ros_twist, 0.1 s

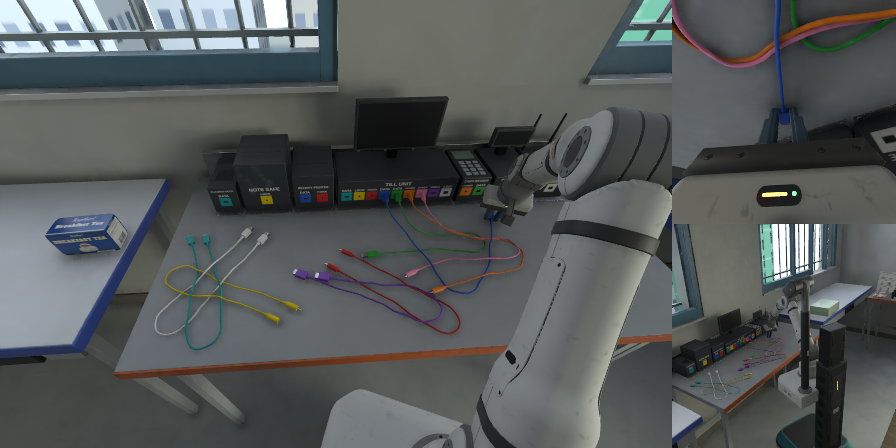R 713 -83 15, 35 -1 -94, 3 100 1, 16. Base. Head 17 46. Camera 0 174 603, 66 21 -72, 30 -95 0

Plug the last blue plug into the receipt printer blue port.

twist: {linear: {x: -0.021, y: 0.042, z: 0.131}, angular: {x: 0.00, y: 0.00, z: 0.00}}
gripper: {position: 0.000}
cmd_vel: {linear: {x: 0.000, y: 0.000}, angular: {z: 0.00}}
head: {pan: 0.00, tilt: 0.00}
